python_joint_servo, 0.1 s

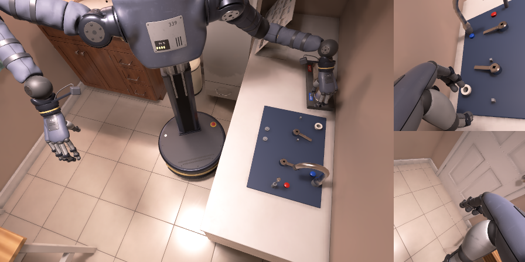R joints 22 123 -52 138 52 -23 61, 351 -409 323, 0 0 -100, 100 0 0, 96, tips 15 -12 123, 21 106 124, 4 106 125, -13 107 122, -28 104 102. L joints -29 34 51 95 70 -70 -42, 294 592 149, 0 -4 -100, -100 5 -1, 44, tips 15 -17 124, 24 -76 126, 6 -76 125, -10 -41 66, -21 -39 60. Torso joints 833. Base. Camera 800 0 1011, -49 3 -87, 21 97 -8
right.servo_j([0.390, 2.140, -0.907, 2.404, 0.901, -0.396, 1.065])
right.gripper.move(0.096)
right.move_thumb(0.015, -0.012, 0.123)
right.move_index(0.021, 0.106, 0.124)
right.move_middle(0.004, 0.106, 0.125)
right.move_ring(-0.013, 0.107, 0.122)
right.move_little(-0.028, 0.104, 0.102)
left.servo_j([-0.510, 0.593, 0.891, 1.651, 1.219, -1.226, -0.738])
left.gripper.move(0.044)
left.move_thumb(0.015, -0.017, 0.124)
left.move_index(0.024, -0.076, 0.126)
left.move_middle(0.006, -0.076, 0.125)
left.move_ring(-0.010, -0.041, 0.066)
left.move_little(-0.021, -0.039, 0.060)
torso.move(0.833)
base.move(0.000, 0.000, 0.000)

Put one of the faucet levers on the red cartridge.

right.servo_j([0.389, 2.139, -0.906, 2.403, 0.902, -0.397, 1.065])
left.servo_j([-0.467, 0.651, 0.813, 1.603, 1.288, -1.274, -0.845])
